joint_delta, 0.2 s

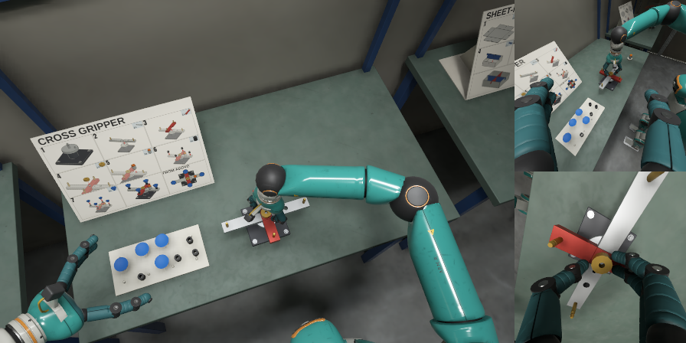R joints 107 32 -89 77 -77 78 -146, 504 -3 99, 1 1 -100, 85 52 1, 33, tips 0 -25 146, 12 24 147, -12 25 147. L joints 36 73 35 105 -62 95 -108, 388 338 403, 45 -75 -48, -86 -51 -2, 126, tips 0 75 145, 12 -74 147, -12 -74 147. Torso joints 476. Base. Camera 198 133 1108, 39 -13 -91, -30 -95 1

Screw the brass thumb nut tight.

R500499500500500500500499t500501500i500500500m500499500 B500500500
